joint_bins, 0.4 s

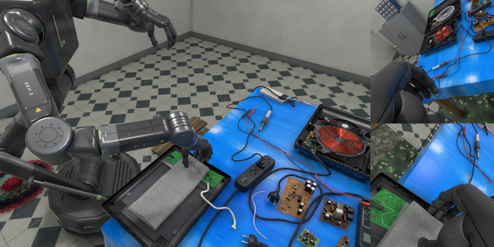R joints 39 53 -40 79 78 -61 -36, 507 -358 47, -9 -9 -99, 71 69 -12, 38, tips 15 20 124, 21 74 126, 4 73 125, -12 74 122, -28 76 109. L joints 72 15 -57 122 37 -105 58, 436 -23 325, 16 -7 -98, -93 33 -17, 28, tips 15 -25 124, 21 -68 125, 4 -68 125, -12 -69 122, -28 -71 109. Torso joints 266. Camera 428 -914 667, 8 77 -63, 99 -10 0

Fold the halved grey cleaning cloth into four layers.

129 125 126 125 125 128 127 102 128 128 128 128 128 128 128 128 128 128 128 128 128 128 128 128 128 128 128 128 128 128 75 128 128 128 128 128 128 128 128 128 128 128 128 128 128 128 128
